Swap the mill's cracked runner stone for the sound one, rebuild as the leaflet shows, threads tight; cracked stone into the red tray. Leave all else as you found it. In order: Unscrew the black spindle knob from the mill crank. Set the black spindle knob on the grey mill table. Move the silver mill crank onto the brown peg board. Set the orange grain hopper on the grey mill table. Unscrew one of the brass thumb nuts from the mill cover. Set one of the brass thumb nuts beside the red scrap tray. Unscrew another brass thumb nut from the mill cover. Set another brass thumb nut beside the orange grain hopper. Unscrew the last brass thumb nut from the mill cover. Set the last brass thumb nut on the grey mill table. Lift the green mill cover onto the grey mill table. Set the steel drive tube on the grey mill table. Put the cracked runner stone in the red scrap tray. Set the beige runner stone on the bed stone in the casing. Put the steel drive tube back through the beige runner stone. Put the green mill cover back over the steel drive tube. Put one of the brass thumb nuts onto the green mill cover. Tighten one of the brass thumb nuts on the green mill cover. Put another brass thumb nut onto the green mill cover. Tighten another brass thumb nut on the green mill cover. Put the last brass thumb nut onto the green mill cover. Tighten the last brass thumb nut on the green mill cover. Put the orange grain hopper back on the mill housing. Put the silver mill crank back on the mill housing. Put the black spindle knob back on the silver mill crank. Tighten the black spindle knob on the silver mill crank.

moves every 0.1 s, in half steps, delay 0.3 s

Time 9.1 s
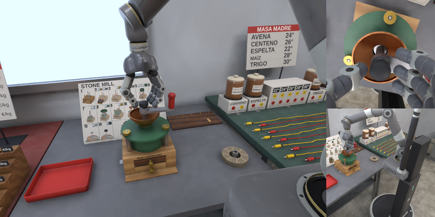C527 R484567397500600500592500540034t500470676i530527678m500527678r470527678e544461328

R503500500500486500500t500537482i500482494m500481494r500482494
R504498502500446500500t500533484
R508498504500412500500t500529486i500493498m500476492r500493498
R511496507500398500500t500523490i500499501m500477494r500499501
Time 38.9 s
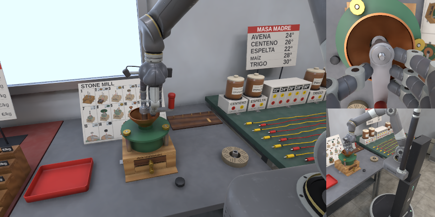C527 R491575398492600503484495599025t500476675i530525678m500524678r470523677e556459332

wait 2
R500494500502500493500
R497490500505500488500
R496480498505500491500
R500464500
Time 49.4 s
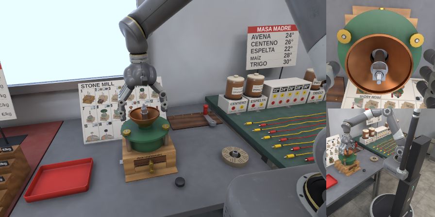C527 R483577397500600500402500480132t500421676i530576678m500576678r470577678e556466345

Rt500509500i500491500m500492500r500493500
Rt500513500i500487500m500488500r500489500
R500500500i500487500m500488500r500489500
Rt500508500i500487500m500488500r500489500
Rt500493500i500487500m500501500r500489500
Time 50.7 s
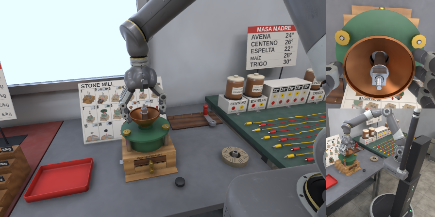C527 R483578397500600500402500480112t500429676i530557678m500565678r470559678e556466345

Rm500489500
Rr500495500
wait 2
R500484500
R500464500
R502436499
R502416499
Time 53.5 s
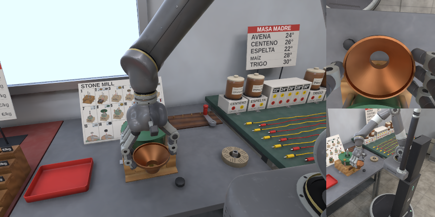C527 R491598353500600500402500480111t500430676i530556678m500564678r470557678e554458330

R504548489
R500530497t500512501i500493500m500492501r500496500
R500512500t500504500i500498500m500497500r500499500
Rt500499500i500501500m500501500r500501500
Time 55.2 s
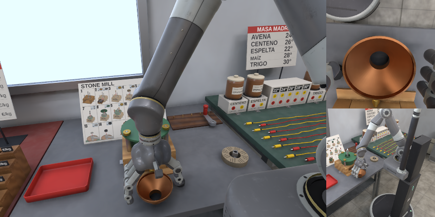C527 R492618347500600500402500480134t500420676i530577678m500577678r470577679e544465336

R500484500t500509500i500492500m500492500r500493500
R500464503t500513500i500489500m500488500r500489500
R499440511500504500500i500489500m500488500
R498422523500508500500t500508500i500489500m500488500r500489500
R495412538500512500500t500505500i500489500m500488500r500489500
R491410552499516498500t500505500i500489500m500488500r500489500
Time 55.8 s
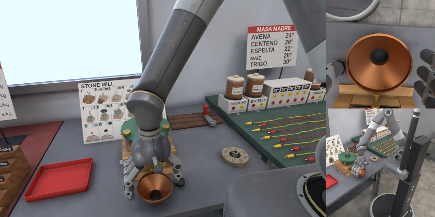C527 R492610348500600500402500481114t500430676i530567678m500567678r470568679e549461333

R488412559499520498500t500507500i500488500m500488500r500489500
R488414561499522498500t500508500i500488500m500488500r500489500
R488414564500522500500t500509500i500488500m500488500r500489500
R488416567500522500500t500510500i500488500m500488500r500488500
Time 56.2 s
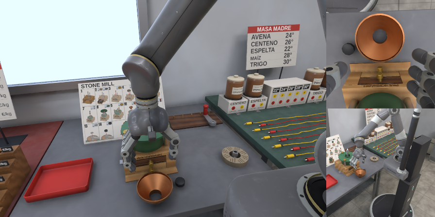C527 R490591358500600501400500492095t500435676i530555678m500554678r470556678e558456326

R487420570499524498500t500510500i500488500m500488500r500488500
R489424571499524498500t500510500i500489500m500490500r500488500
R489434566500522500500t500512500i500495500m500495500r500494500
R490446560500520500500t500512500i500495500m500496500r500494500
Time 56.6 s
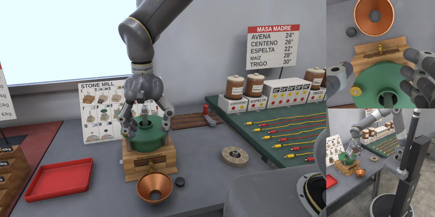C527 R488572372500600500400500509071t500445676i530541678m500540678r470542679e560455325

R488464567500522500500t500512500
R485482579500526500500t500501500i500498500m500499500r500498500
R484494588500530500500t500503499i500497499m500497499r500496499
R486502587500530500500t500503500i500500499m500499500r500499500
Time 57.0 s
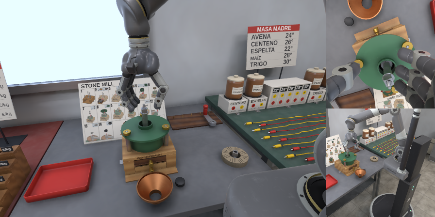C527 R485560386500600500403500526052t500458676i530533678m500533678r470534679e559457329

R487518575502526499500t500505500i500500499
R488538564502522499500i500501500m500501500
R488556559501520502500t500501500i500500501m500499500r500499500e482540551
R490566554501518502500t500505499i500497500m500497499r500497499e484542550
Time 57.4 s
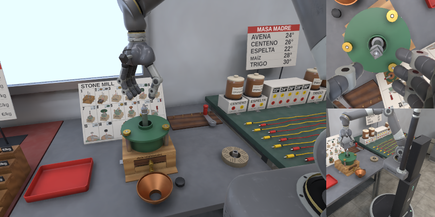C527 R482561404501600499411501546047t500461676i530532677m500532678r470532678e552465342

R494556543503512500500t500502500i500500501m500499500r500499499
R496538527503508500500m500501500r500501500
R498516510
R500504503501502502500
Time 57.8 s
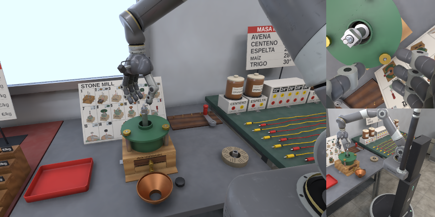C527 R480573416501600499418501557042t500465675i530531678m500530677r470531678e548474352

hold
hold
R500512500
R500524500
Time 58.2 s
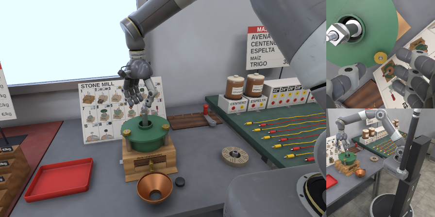C527 R479576418500600500419500559044t500465676i530532679m500532678r470532678e547475353

R500540500
R500550500
R502544499
R502530499t500504500i500495499m500497500r500496500
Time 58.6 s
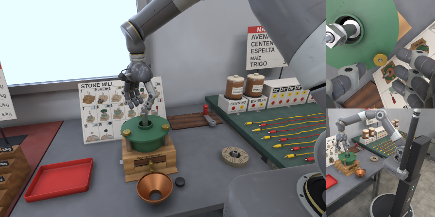C527 R479581418500600500420500559044t500465676i530532679m500532678r470532678e546477355

R500514500t500512500i500488499m500489500r500488500
Rr500488500
Rt500503500i500498500m500499500r500498500
Rt500515495i500492498m500493498r500492497
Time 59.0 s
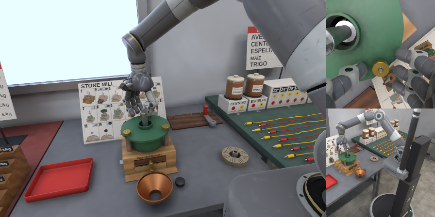C527 R479588417500600500419500559041t500466676i530530678m500531678r470531678e546479356

Rt500528487i500486495m500486495r500486494
R500500500500492500500t500537481i500480493m500480493r500480493
R498498501501456502500t500533483m500480493r500486495
R495498504501416502500t500529486i500492498m500477493
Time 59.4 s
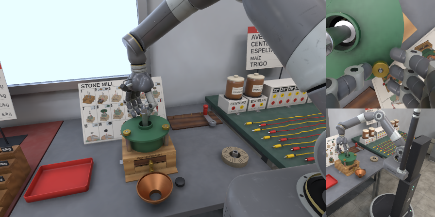C527 R479588417500600500420501559024t500477675i530518676m500524677r470518676e546479356

R494498505500398500500t500523489i500499500m500477493r500499500
R491502505500394500500t500516493i500503502m500479493r500503502
R493510501500394500500t500508498i500505503m500485496r500504503
R494510499498394501500t500504500i500506504m500488497r500506504
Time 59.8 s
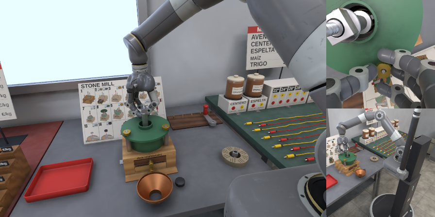C527 R480587417500600500402500521017t500486671i530504671m500526679r470504671e548479357

R496510498498426501500t500501501i500507503m500492498r500507503
R497512500498468501500t500490503i500514503m500501499r500514503
Rt500480505i500521503m500509500r500520503
Rt500477504i500520502m500511500r500519502
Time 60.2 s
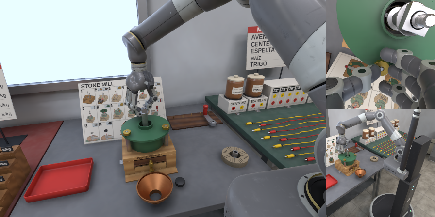C527 R479586418500600500417500444011t500488671i530510675m500522678r470510675e552481361

Rt500475505i500513501
Rt500474505
Rt500475505
R500502500500500500500t500494501
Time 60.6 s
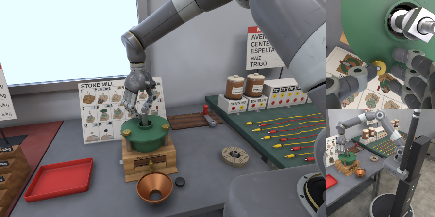C527 R478586417500600500419500441030t500478672i530531678m500531678r470530678e552481361

Rt500503500
Rt500507499
Rt500506499
hold
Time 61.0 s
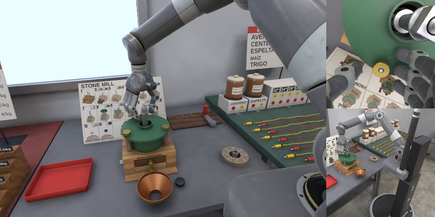C527 R479588417500600500419500441050t500459677i530532678m500533678r470532678e552482362

Rt500502500
hold
R496500498500512500500
R483498495500550500500e472496484
R472498497500578500500
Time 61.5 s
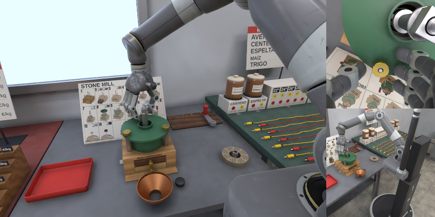C527 R479588418500600500419500441045t500465676i530532678m500533678r470532678e552482362

R471498508500556500500
R477500519
R473500517t500506499
R465500508t500507499
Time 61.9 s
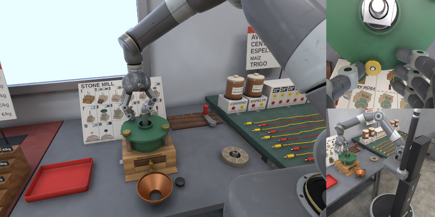C527 R475588418500600500402500479049t500461677i530532678m500533678r470532678e545482360

R463500499t500508499
R462500492t500509498
R455500485
R455500477t500506499
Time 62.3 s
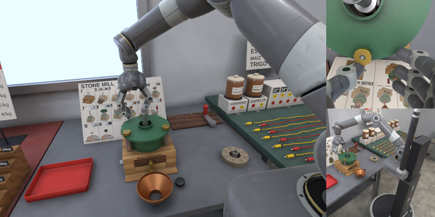C527 R469588421500600500402500479048t500461677i530532678m500533678r470532678e541487361

R480500454t500499500
R512500433t500497501
R543496452
R557498487
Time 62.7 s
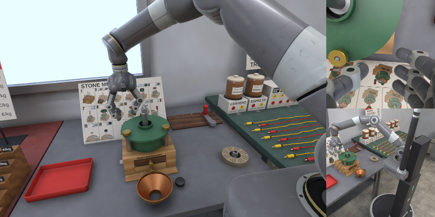C527 R461588415500600500402500479041t500469675i530532678m500533678r470532678e536488359

R549502512
R533500515
R525500521t500497500
R522500526
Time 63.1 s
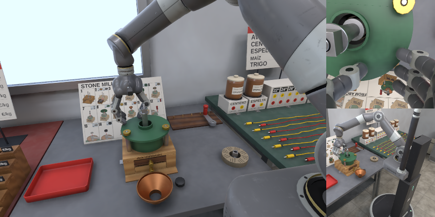C527 R470588409500600500402500479043t500467676i530532678m500533678r470532678e543480356

R515500537t500496501
R505500545t500495501
R493502545
R480504532t500503500
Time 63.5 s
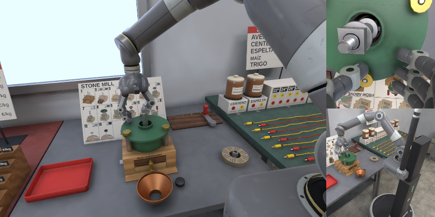C527 R475587412500600499402500480046t500464676i530532678m500533678r470532678e546480357

R472500520t500504499
R466500509t500506499
R461500503t500507499
R459500494t500509499
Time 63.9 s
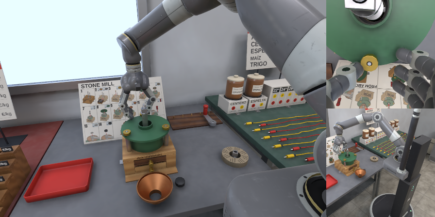C527 R473588420500600500402500480050t500460677i530532678m500533678r470532678e543484361

R453500487t500509499
R453500477t500507499
R478500451t500501499
R511500431t500498500
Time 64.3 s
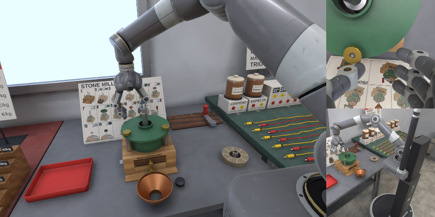C527 R466588420500600500402500479045t500464676i530532678m500533678r470532678e539488361

R543496452
R558498489
R549502512
R533500515
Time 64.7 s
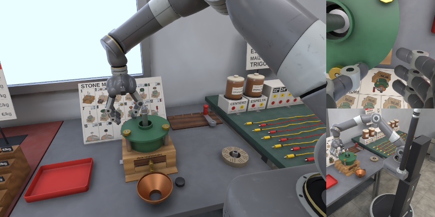C527 R465588409500600501402500479043t500467676i530532678m500533678r470532678e540482356

R525500521t500497501
R520500528t500496501
R513500535
R504500543t500496501
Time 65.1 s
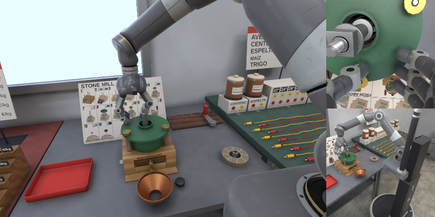C527 R473588410500600500402500479041t500468675i530532678m500533678r470532678e545479356

R490500542
R480500532t500503499
R471500521t500505499
R465500511t500506499
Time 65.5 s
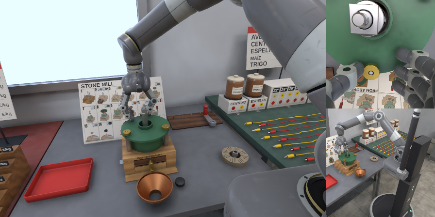C527 R475588417500600500402500480049t500460677i530532678m500533678r470532678e546480358

R463500502t500508499
R461500493t500509498
R453500487t500509498
R453500477t500507498
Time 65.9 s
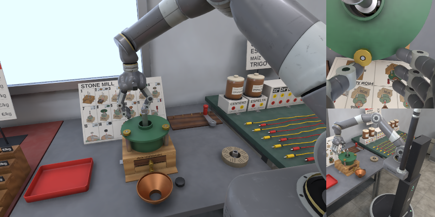C527 R469588421500600500402500479049t500460677i530532678m500533678r470532678e541487361

R475498451t500501500
R510500430t500498501
R543496452t500497501
R558498492
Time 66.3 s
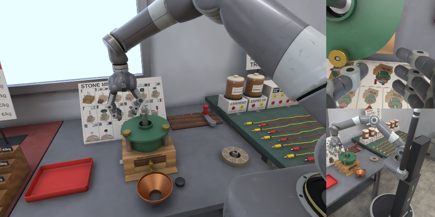C527 R461588415500600500402500479041t500469675i530532678m500533678r470532678e536487359

R549502512
R533500515
R525500521t500497501e517502512
R520500528t500496501
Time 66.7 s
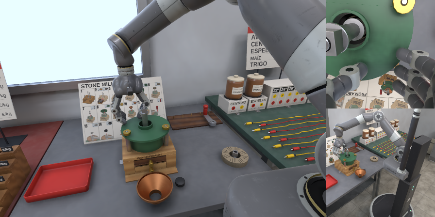C527 R470588409500600500402500479042t500468675i530532678m500533678r470532678e544479355

R515500537t500495501
R507500543t500495501
R498500533
Rt500503499
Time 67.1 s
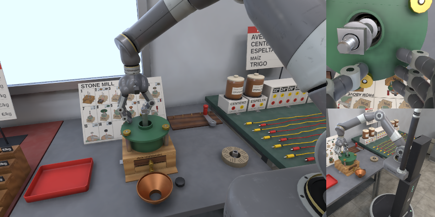C527 R475588411500600499402500480044t500466676i530532678m500533678r470532678e546479357

Rt500504499
R496500498t500505499
R493500501500500500500t500506499
R488498510t500507499
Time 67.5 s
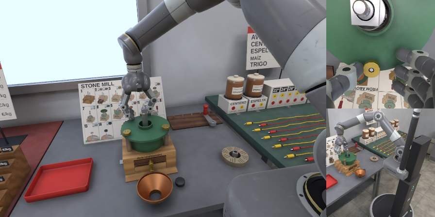C527 R475588417500600500402500480049t500460677i530532678m500533678r470532678e546481359

R481498521t500508498
R471500521t500509498
R465500511t500510498
R462500500t500510498
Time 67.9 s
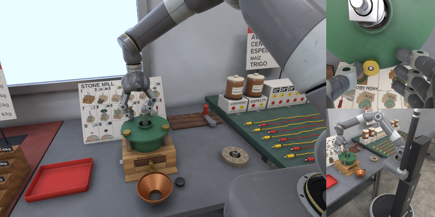C527 R474588419500600500402500480049t500461677i530532678m500533678r470532678e544483360

R460498492t500510498
R452500485t500509498
R454500478t500505499
R479500452t500497501
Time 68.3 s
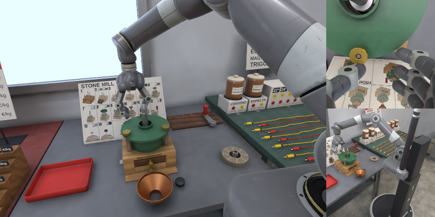C527 R467588421500600500402500479042t500467675i530532678m500533678r470532678e539487361

R511500431t500495501
R540496451t500494501
R556498490t500496501
R549502512
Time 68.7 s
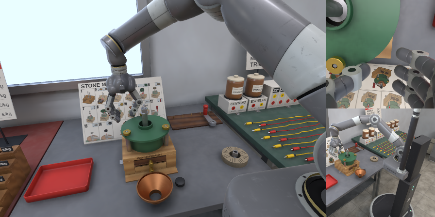C527 R461588413501600500402500479039t500470675i530532678m500533678r470532678e536487359

R534500513
R524500519t500497501
R520500528t500496501
R515500537
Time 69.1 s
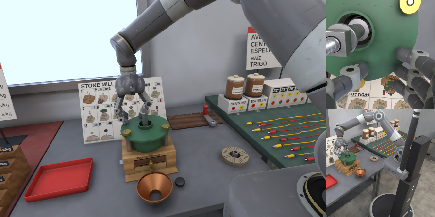C527 R472588410500600500402500480042t500468675i530532678m500533678r470532678e545479356

R505500545t500496501
R489500540
R480500532t500503499
R471498518t500505499
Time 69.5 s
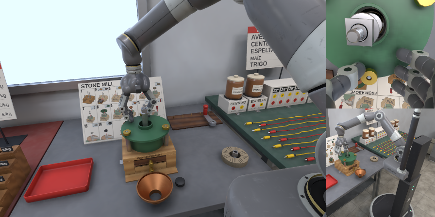C527 R476588416500600500402500480049t500461677i530532678m500533678r470532678e546480358

R466500509t500507499
R463500502t500508499
R459500494t500509498
R452500485t500509498
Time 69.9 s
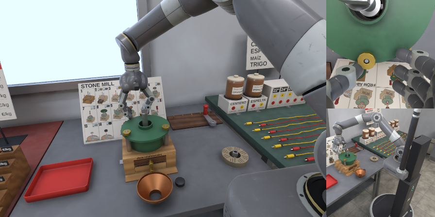C527 R471588421500600500402500480050t500459677i530532678m500533678r470532678e542485361

R453500477t500507498
R476498452t500502500
R511500431t500498501
R540496451t500497501
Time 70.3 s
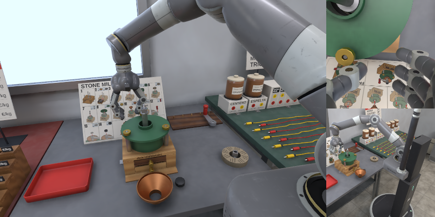C527 R462588418500600500402500479042t500468675i530532678m500533678r470532678e536489360

R556498490
R550502511
R534500513
R525500521t500497501
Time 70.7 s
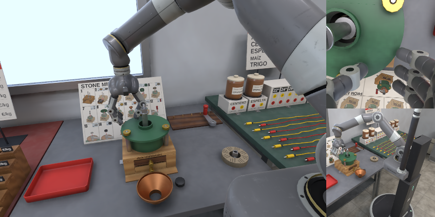C527 R468588409500600501402500479043t500467676i530532678m500533678r470532678e542480356

R520500528t500496501
R512500534
R504500543t500497500
R490500542
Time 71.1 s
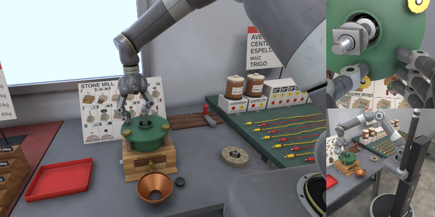C527 R474588411500600499402500480043t500466676i530532678m500533678r470532678e545479356

R480500532t500503499
R472500520t500505499
R466500509t500506499
R460500502t500508499
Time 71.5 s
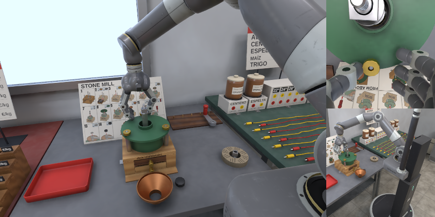C527 R474588419500600500402500480050t500460677i530532678m500533678r470532678e544483360

R458500493t500509499
R452500485t500509498
R453500477t500507498
R476498452t500501500e499484486
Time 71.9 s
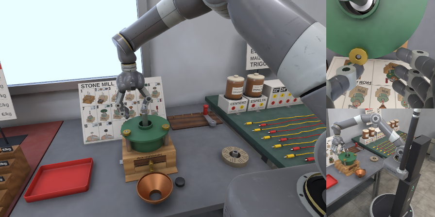C527 R467588421500600500402500479047t500463676i530532678m500533678r470532678e539487361

R511500431t500498501
R543496452t500497501
R556498490
R549502512
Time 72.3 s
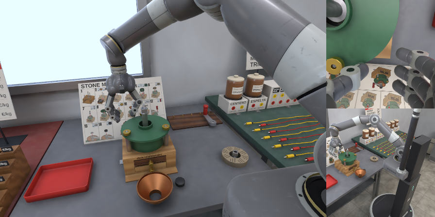C527 R462588411500600500402501479042t500468675i530532678m500533678r470532678e538484358

R533500515t500499500
R525500521
R520500528t500496501
R513500535
